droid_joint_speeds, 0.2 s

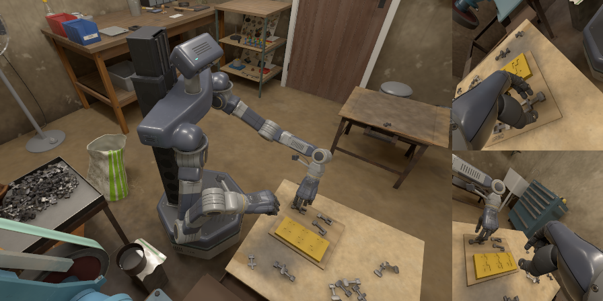R joints 84 35 -33 126 82 -94 -21, 387 -303 710, 42 22 -88, 79 40 47, 10, tips 15 29 125, 15 65 126, 6 43 74, -10 40 66, -21 39 60. L joints -8 62 -43 42 70 -86 -75, 522 -86 499, 2 5 -100, 36 93 5, 32, tips 15 -23 125, 24 -70 126, 7 -70 125, -10 -41 66, -22 -39 59. Torso joints 205. Base. Camera 362 -805 1424, -18 72 -67, 97 23 -2

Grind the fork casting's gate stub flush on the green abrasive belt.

[0.00, 0.00, 0.00, 0.00, 0.00, 0.00, 0.00, 0.89, 0.000, 0.000, 0.000, 0.000, 0.000, 0.000, 0.000, 0.000, 0.000, 0.000, 0.000, 0.000, 0.000, 0.000, 0.000, -0.16, -0.06, -0.01, -0.11, -0.06, 0.22, 0.02, 0.67, 0.000, 0.000, 0.000, 0.000, 0.000, 0.000, 0.000, 0.000, 0.000, 0.000, 0.000, 0.000, 0.000, 0.000, 0.000, 0.000, 0.000, 0.000, 0.00]
